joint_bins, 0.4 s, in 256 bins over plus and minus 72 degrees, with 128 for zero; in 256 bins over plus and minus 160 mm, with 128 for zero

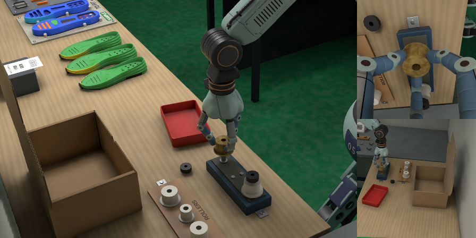R joints 6 18 102 1 51 -150, 460 -50 100, -1 0 -100, -80 60 1, 33, tips 0 -25 147, 21 12 146, -21 12 146. Torso joints 234. Camera 953 822 876, -33 -75 -57, -90 44 -7

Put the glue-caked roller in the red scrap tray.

136 126 122 129 135 125 31 128 131 127 124 125 125 132 126 126 128
